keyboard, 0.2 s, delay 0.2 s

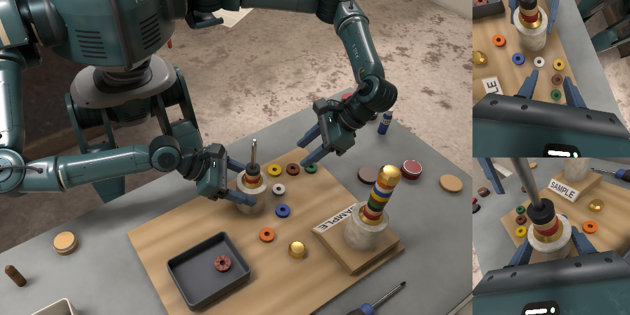R 33 715 543, 85 53 0, 0 -1 -100, 71. L 160 673 609, -57 82 0, -1 0 100, 50. Base. Camera 784, 0 75 66, 100 0 0

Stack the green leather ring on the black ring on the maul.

R> x10 L> d7 f19 w9 q1
